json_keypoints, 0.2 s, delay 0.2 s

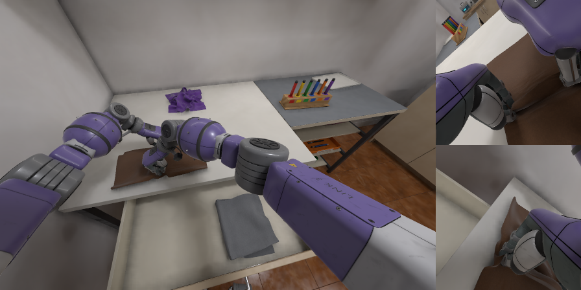R 463 234 815, 0 0 -100, -21 98 0, 0, tips 14 38 123, 21 48 125, 4 48 125, -12 47 122. L 590 257 816, 4 0 -100, -20 98 0, 1, tips 14 -38 123, 21 -58 125, 6 -50 125, -10 -43 56. Base. Head 0 49. Camera 158 0 1327, 66 0 -75, 0 -100 0
{"right": {"points": [462.6, 233.8, 935.4, 464.6, 224.1, 815.4, 460.4, 243.7, 815.4], "thumb": [13.9, 37.8, 123.5], "index": [21.5, 47.8, 124.9], "middle": [3.7, 47.7, 125.0], "ring": [-12.3, 47.2, 121.7]}, "left": {"points": [584.7, 256.0, 935.9, 587.7, 267.1, 815.9, 592.1, 246.1, 816.0], "thumb": [14.3, -37.6, 123.4], "index": [20.9, -57.8, 124.5], "middle": [6.0, -50.3, 124.7], "ring": [-9.9, -42.7, 55.5]}, "base": [0.0, 0.0, 0.000], "head": [0.001, 0.850]}

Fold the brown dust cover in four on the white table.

{"right": {"points": [464.9, 233.4, 970.6, 466.5, 223.4, 850.6, 462.3, 242.9, 850.6], "thumb": [21.8, 81.6, 97.4], "index": [17.2, 21.1, 108.9], "middle": [5.3, 33.7, 116.8], "ring": [-12.0, 47.3, 121.5]}, "left": {"points": [584.6, 255.8, 970.7, 586.8, 267.1, 850.8, 591.0, 247.6, 850.7], "thumb": [21.8, -79.1, 97.6], "index": [19.7, -36.4, 114.5], "middle": [4.0, -28.3, 110.7], "ring": [-9.9, -42.8, 55.3]}, "base": [-0.1, -0.2, 0.000]}
